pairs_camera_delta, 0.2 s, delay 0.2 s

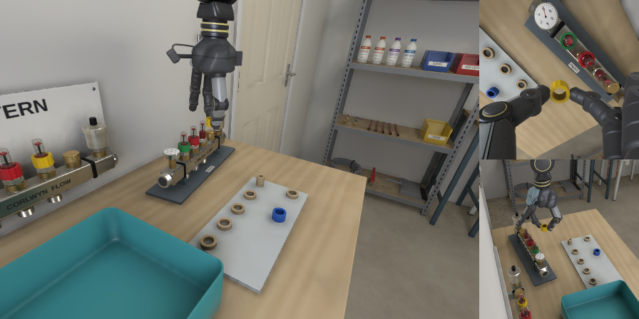R -66 -106 628, -7 89 45, -34 -44 83, 25, tips 0 -25 175, 30 103 173, 0 24 178, -30 95 176. Camera 378, 7 -89 -45

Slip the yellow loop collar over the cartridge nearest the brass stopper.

position x=-29 y=-36 z=+60 rotation rx=+0.5 ry=-1.3 rz=-0.3 grip=-15 thumb thumb_x=+0 thumb_y=+11 thumb_z=-3 index index_x=+0 index_y=+5 index_z=-4 middle middle_x=+0 middle_y=-17 middle_z=-6 ring ring_x=+0 ring_y=+0 ring_z=+0
